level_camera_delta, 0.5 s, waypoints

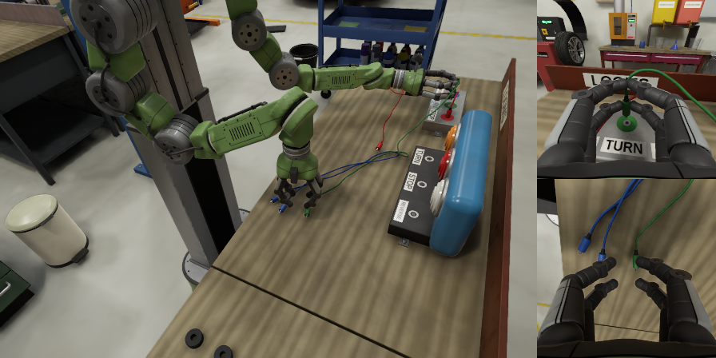R 14 596 545, 0 100 0, 97 0 -23, 26, tips 18 -21 147, 18 21 146, -18 21 146, -18 -21 146. L 526 550 928, 92 5 -38, -38 0 -92, 0, tips 18 8 143, 18 -5 142, -18 -11 144, -18 11 144. Base. Camera 1513, -7 69 72, 99 11 0

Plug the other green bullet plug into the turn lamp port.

R500501499500500500499i500500501m500500501r500500500 L499500498500500500500t500476485i500532477m500538474r500462474 B500500500
